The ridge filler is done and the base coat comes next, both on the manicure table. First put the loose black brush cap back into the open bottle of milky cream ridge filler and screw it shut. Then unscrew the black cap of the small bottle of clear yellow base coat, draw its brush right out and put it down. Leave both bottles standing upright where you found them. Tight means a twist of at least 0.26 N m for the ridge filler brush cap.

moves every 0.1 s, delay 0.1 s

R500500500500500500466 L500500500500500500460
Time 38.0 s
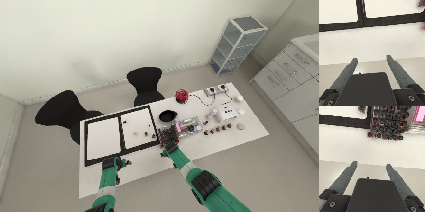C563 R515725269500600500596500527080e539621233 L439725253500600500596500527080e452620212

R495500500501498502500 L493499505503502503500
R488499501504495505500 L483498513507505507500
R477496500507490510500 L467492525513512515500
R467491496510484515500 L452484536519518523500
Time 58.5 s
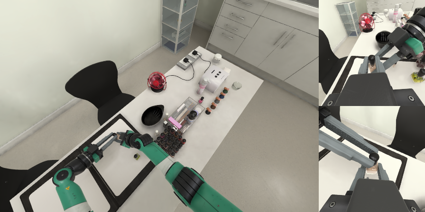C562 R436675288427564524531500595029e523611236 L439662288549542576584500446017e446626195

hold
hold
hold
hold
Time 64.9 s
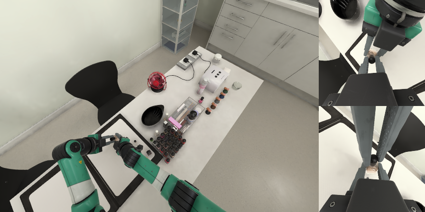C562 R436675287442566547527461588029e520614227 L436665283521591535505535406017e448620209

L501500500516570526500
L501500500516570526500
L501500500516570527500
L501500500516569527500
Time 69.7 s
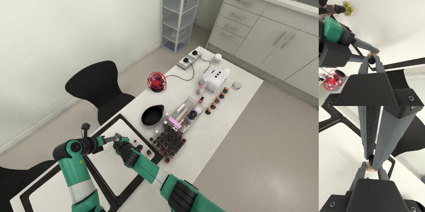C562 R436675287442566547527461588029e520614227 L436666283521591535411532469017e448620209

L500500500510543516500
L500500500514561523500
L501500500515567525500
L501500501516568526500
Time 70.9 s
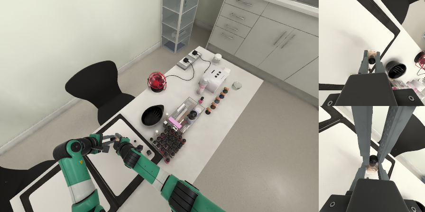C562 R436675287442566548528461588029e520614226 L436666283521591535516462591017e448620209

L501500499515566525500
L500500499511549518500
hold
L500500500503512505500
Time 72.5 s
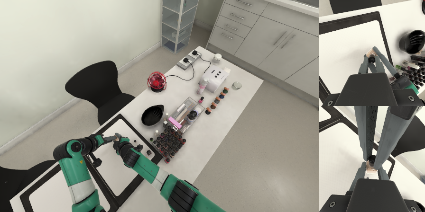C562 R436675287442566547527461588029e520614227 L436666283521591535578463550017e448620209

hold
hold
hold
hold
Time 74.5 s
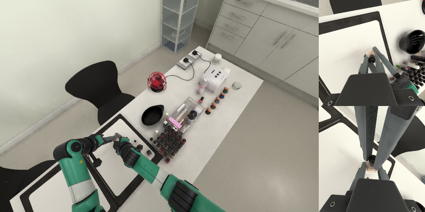C562 R436675287442566547527461588029e520614227 L436666283521591535579463550017e448620209

hold
hold
hold
hold
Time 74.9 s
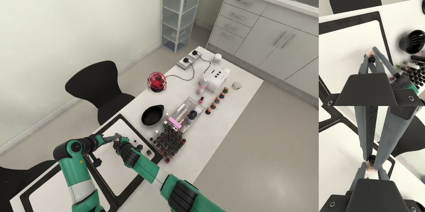C562 R436675287442566547527461588029e520614227 L436666283521591535579463550017e448620209

hold
hold
hold
hold
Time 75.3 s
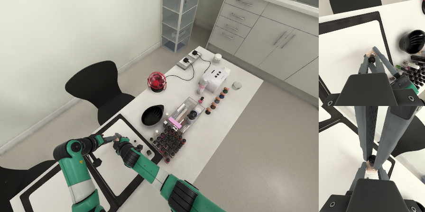C562 R436675287442566547527461588029e520614227 L436666283521591535579463550017e448620209

hold
hold
hold
hold
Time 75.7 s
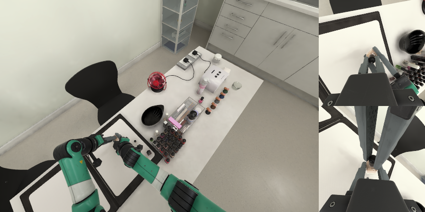C562 R436675287442566547527461588029e520614227 L436666283521591535579463550017e448620209

hold
hold
hold
hold
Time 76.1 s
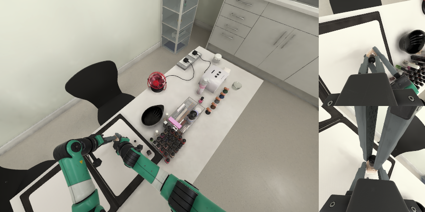C562 R436675287442566547527461588029e520614227 L436666283521591535579463550017e448620209

hold
hold
L500500500500501500510
L500500500500501500509
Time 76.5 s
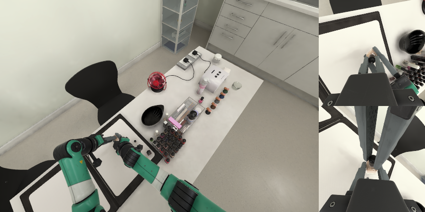C562 R436675287442566547527461588029e520614227 L436666283521591535579463550017e448620209

hold
hold
hold
R500500501500501500500
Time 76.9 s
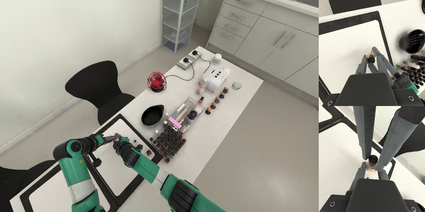C562 R435675287442567546526461588029e520614227 L436666283521591535579463549026e448620209

hold
R500500500
hold
hold
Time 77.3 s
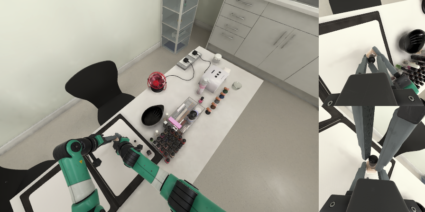C562 R435675287442567547526461588029e519613227 L436666283521591535579463549026e448620209

hold
hold
L500500500495479492500
L500500500490458484500
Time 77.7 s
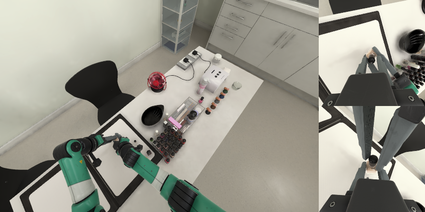C562 R435675287442567547526461588029e519614227 L436666283521591535579463549026e448620209

L500500500486440477500
L500499500485434475500
L500499500484432475500
L500499500485435476500
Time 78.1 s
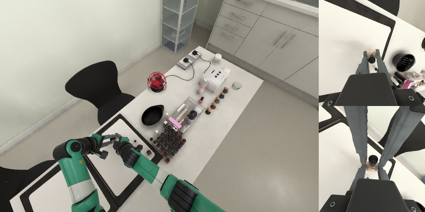C562 R435675287442567547526461588029e520614227 L436666283522591535525460588026e448620209

L500500500489452482500
hold
hold
L500500500499498499474
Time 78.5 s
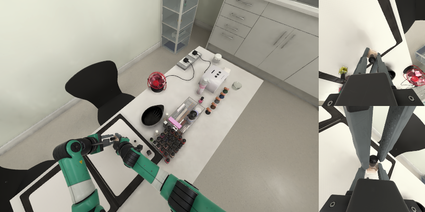C562 R435675287442567547526461588029e520614227 L436666283521591535471472592026e448620209

hold
L500500500500500500500
L500500500
L500500500501504502500
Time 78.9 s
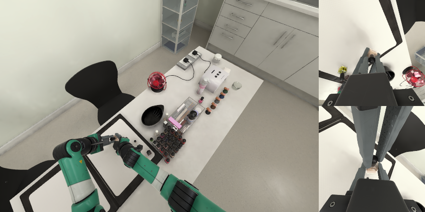C562 R435675287442567547526461588029e520614227 L436666283521591535470472591017e448620209

L500500500505521508500
L500500500510542516500
L500500500514559522500
L501500500515567525500
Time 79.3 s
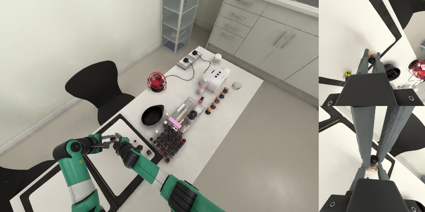C562 R436675287442566548528461588029e520614226 L436666283521591535496465594018e448620209

L500500500516569526500
L500500500515567526500
L500500500512549519500
hold
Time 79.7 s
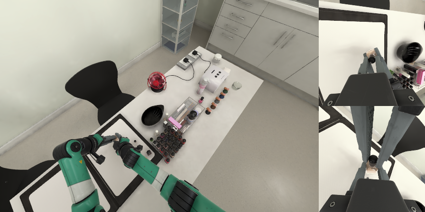C562 R436675287442566548528461588029e520614226 L436666283521591535567460563018e448620209

L500500500503512504500
R500500500500498499500
hold
hold
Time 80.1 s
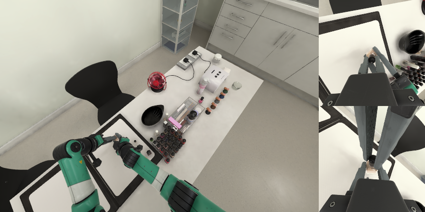C562 R436675287442566548527461588029e519614227 L436666283522591535578463549017e448620209

hold
L500500500500501501510
L500500500500501501509
hold
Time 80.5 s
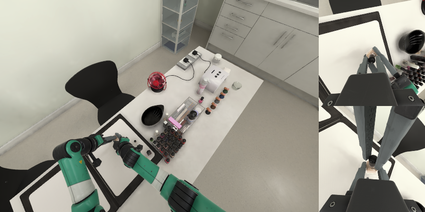C562 R436675287442567547526460588029e520614227 L436666283521591535579463549027e448620209

R500500500
hold
hold
hold
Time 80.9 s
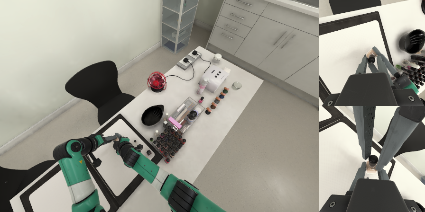C562 R436675287442567547526460588029e520614227 L436666283521591535579463549026e448620209

R500500500500501500500
L499497499
L498490496
R500500500498500501500 L495480492
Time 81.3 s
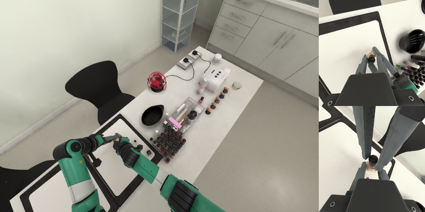C562 R436675287442567547526460588029e519613227 L436665283521591535579463549026e448620209

R500500499495500503500 L493470489
R501501496491499506500 L493471484500501500508
R503502491486498508500 L495481479500504500500
R505503482484496510500 L498493479
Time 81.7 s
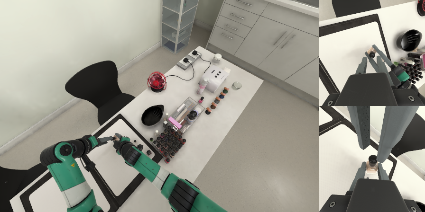C562 R436676287440567543528467590029e520614227 L434657279521591535579463548026e447620208

R506504471483494510500 L500499484499504499500
R507506463484492509500 L500500493
R507507459487491507500
R507508459489490506500
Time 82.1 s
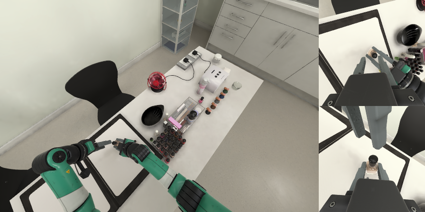C562 R438677278431567527524487596029e526618226 L434656274523591534581463545034e446621206

R507510458492490504500
R507511458493491504500
R507512458495491503500
R507512461496492502500
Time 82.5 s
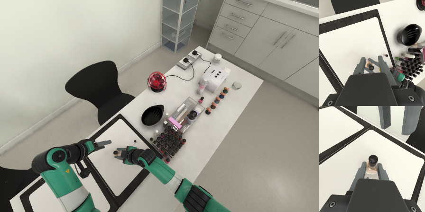C562 R440680264426565513515497599029e533623222 L433656274523591533581463545034e446621206

R506512465497492501500
R505512472498494501500
R503512479499495501500
R503511486
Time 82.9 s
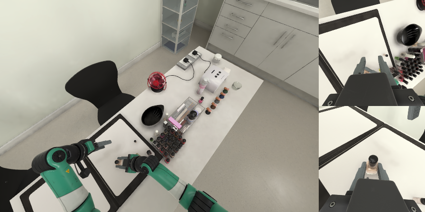C562 R442684253424565505507500600029e537626217 L433656274523591533581463545034e446621206

R502509493
hold
R500503500
R500501500500500499511
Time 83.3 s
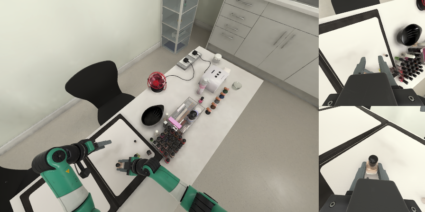C562 R443687251423564504505500600029e538627216 L434656274523591533581463545034e446621206

hold
hold
hold
hold
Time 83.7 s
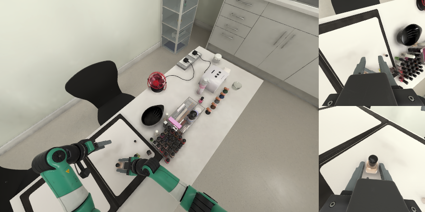C562 R443687251424565504505500600040e537627216 L433656274523591533581463545034e446621206

hold
hold
hold
hold
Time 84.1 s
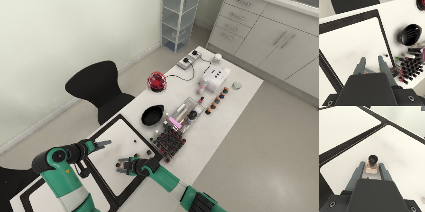C562 R443687251424565504505500600040e537627216 L434656274523591533581463545034e446621206

hold
hold
hold
R502499500
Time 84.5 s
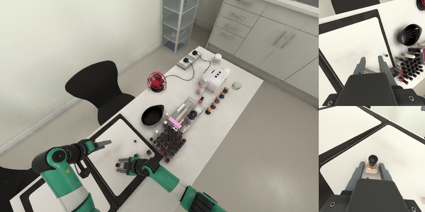C562 R443687251424565504505500600040e537627216 L434656274523591533581463545034e446621206

R507496499500500501500
R514491499500500502500
R520486499500500505500
R523481498500500508500
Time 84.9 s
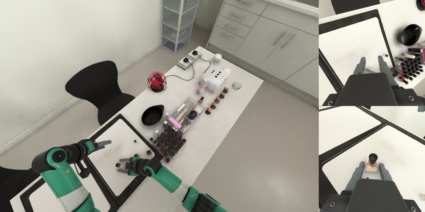C562 R445685250423564504505500600040e539628215 L433656274523591533581463545034e446621206

R523476497501500511500
R520475486500500510500
R515479467498502507500
R514485455495506503500
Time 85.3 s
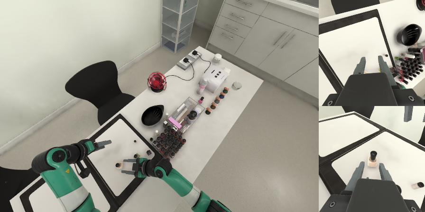C562 R452678249417556504505500600040e549631210 L434656274523591533581463545034e446621206

R520491454494513500500
R527495474495521499500
R533499500497527498500
R533502527501530499500
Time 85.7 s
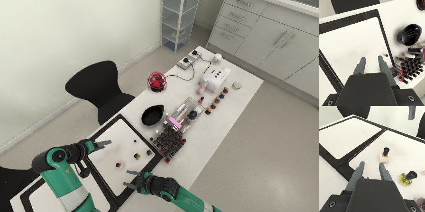C562 R459675236419557514520506598040e561633200 L434656274523591533581463545034e446621206

R533505546504531500500
R530506551505528501500
R526507547506523501500
R518505534504516501500
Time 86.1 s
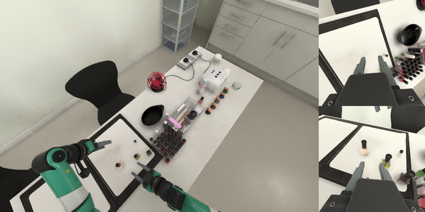C562 R469677249428556541551503586040e568633196 L434656274523591533581463545034e446621206

R511503520503509500500
hold
hold
R500501501
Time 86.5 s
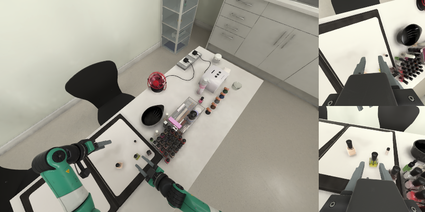C562 R473678256432554550559500581040e568633196 L434656274523591533581463545034e446621206

hold
hold
R499505504
R497511508499501498500
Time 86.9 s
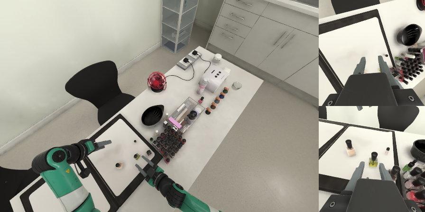C562 R473678256432554550559500580040e567633196 L433656274523591533581463545034e446621206

R493519512497501496500
R488522513495501493500
R487522512494500493500
R487517510495500493500
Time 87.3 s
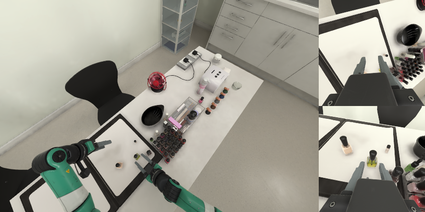C562 R471684260435559549560500580040e563633199 L433656274523591533581463545034e446621206

R490512508496500495500
R493506506
R496503503
hold
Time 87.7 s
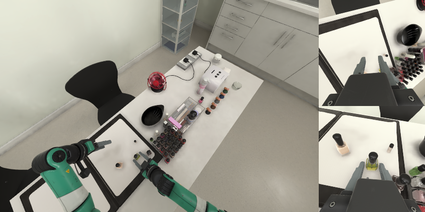C562 R467687262439564546560500580040e556633203 L433656274523591533581463545034e446621206

hold
R499500500500500500460
hold
hold
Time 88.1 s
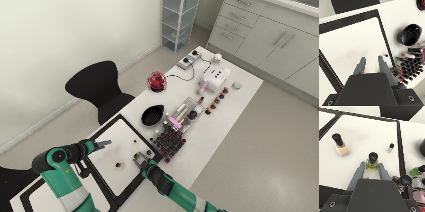C562 R467688262439564546560500580030e555632203 L434656274523591533581463545034e446621206

hold
R500499501
R497495504501500499500
R493491509501501498500
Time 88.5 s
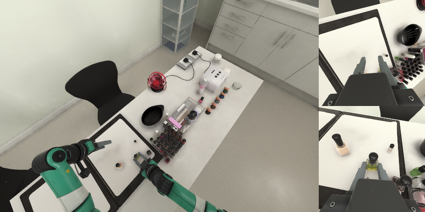C562 R467688262439564546560500580029e555632203 L434656274523591533581463545034e446621206

R485488517503502497500
R478488524505504496500
R472490529507504494500
R470492531509505493500 L500501500
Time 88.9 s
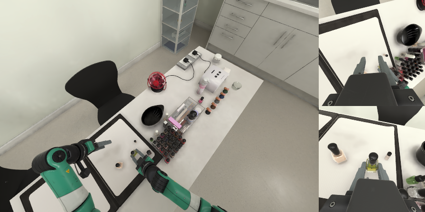C562 R462684268442564550562495578029e551632206 L434656274523591533581463545034e446621206

R469493532510505492500 L504504501
R470495531511505490500 L509508502499500499500
R472496529513504488500 L517513504498500497500
R475497525515504487500 L521518506497500496500
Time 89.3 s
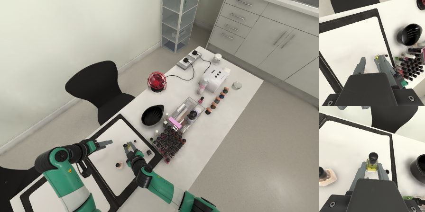C562 R452682278451563560565480573029e536627213 L435657275523591533581463546034e447621206

R482497517514502488500 L520519506497500496500
R489497509511501490500 L515517505
R495498503507500493500 L509511503
hold
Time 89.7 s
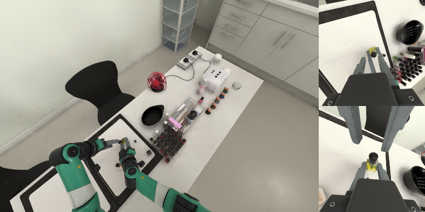C562 R446682284461559570563462568029e521618217 L441663277527591530579461547034e449622206

hold
hold
hold
L501505502
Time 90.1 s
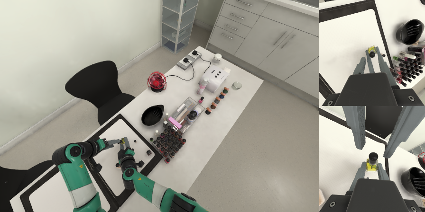C562 R446681284462559571562459567029e519616218 L442664277527591530579461547034e449622206

L503510505
L505516507500500499500
L506519508
L505517507
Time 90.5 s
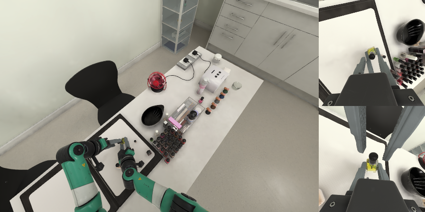C562 R446681284462559571562459567029e519617218 L443667278528591530579461547034e450622206

L504514505
hold
L501504501
hold
